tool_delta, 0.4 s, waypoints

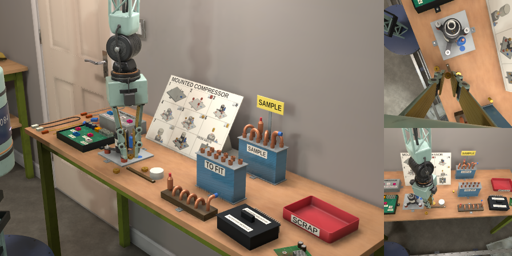R -200 676 1586, 1 100 -1, 97 -1 26, 21. Base. Camera 1458, 0 35 94, 100 0 0

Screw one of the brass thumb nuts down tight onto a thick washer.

R570490497501502496498 B500500500
